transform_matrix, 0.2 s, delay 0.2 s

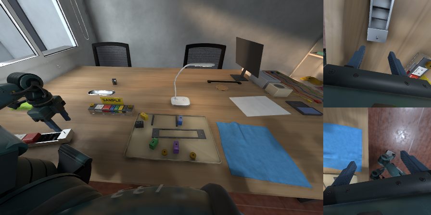R 340 -402 976, 0 1 -100, -81 -59 -1, 110. L 225 585 851, -1 0 -100, 89 46 -1, 58. Base. Head 24 40. Camera 107 34 1227, 70 31 -64, 41 -91 0
right matrix: 0.591 -0.807 0.005 0.340 -0.807 -0.591 0.005 -0.402 -0.001 -0.007 -1.000 0.976; gripper: 0.110
left matrix: -0.464 0.886 -0.006 0.225 0.886 0.464 -0.004 0.585 -0.001 -0.007 -1.000 0.851; gripper: 0.058
base: 0.000 0.000 0.000
head: 0.418 0.700

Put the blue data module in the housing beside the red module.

right matrix: 0.591 -0.807 0.006 0.340 -0.807 -0.591 0.005 -0.402 0.000 -0.008 -1.000 0.976
left matrix: -0.399 0.917 -0.004 0.297 0.917 0.399 -0.007 0.475 -0.005 -0.007 -1.000 0.851
head: 0.415 0.700
